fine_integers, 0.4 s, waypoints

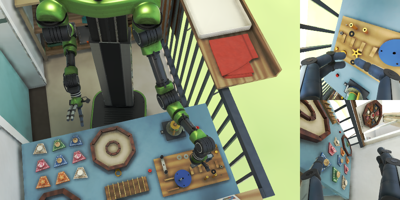R 392 -169 153, 99 7 -15, 16 -26 95, 126, tips 0 -75 146, 12 74 147, -12 74 147. L 606 546 145, -9 42 -90, 47 -78 -41, 18, tips 0 18 129, 12 -17 130, -12 -17 130. Base. Camera 1011 209 1674, -45 2 -89, -1 100 3
39186,-16888,15300,14979,12241,13628,12610,0,-7490,14557,1151,7373,14670,-1151,7372,14670,60575,54633,14487,-26066,-6850,-258,1796,0,1820,12946,1152,-1721,13037,-1151,-1652,13020,0,0,0

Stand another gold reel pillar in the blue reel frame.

39193,-16884,15298,14988,12232,13637,12610,0,-7483,14560,1152,7360,14675,-1151,7360,14675,63205,57722,13346,-24668,-14857,852,1798,0,1779,12920,1152,-1731,13029,-1152,-1726,13014,1,-18,-2
